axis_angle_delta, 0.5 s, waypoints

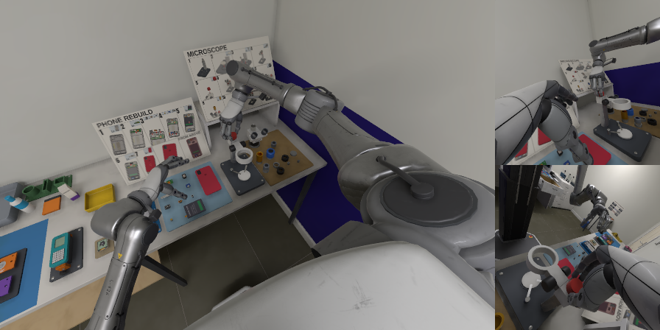R 698 -284 204, 0 3 -100, -38 92 2, 31, tips 15 28 134, 26 74 135, 6 78 135, -11 43 71. L 554 -29 222, 19 -66 -73, -80 33 -50, 104, tips 9 10 133, 25 -112 135, 7 -113 135, -11 -113 131. Base. Head -29 50. Camera 126 -36 742, 56 -31 -77, -49 -87 0

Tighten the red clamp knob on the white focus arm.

right position: -0.3 -0.1 0.0; rotation: -0.01 0.01 -1.00 54.6; gripper: 0.7; thumb: 0.4 3.3 -1.2; index: -0.2 -2.0 -0.5; middle: 0.0 -1.7 -0.6; ring: 0.0 0.1 -0.5
left position: -0.2 -0.2 0.1; rotation: 0.77 -0.59 -0.23 0.1
base: 0.0 0.0 0.1
head: 0.1 0.0
